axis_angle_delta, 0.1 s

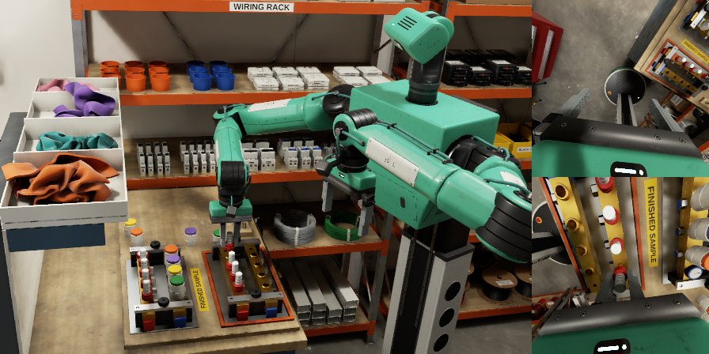R 436 -267 125, 1 1 -100, 94 -34 0, 25. L 400 141 395, 0 0 -100, 0 -100 0, 110. Base. Camera 1224 999 1039, -52 -74 -43, -83 55 6

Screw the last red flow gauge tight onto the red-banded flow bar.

right position: 0.0 -0.1 -0.4; rotation: -0.06 -0.66 -0.75 0.2; gripper: 0.0
left position: 0.0 0.0 0.0; rotation: -0.55 -0.83 0.07 0.1
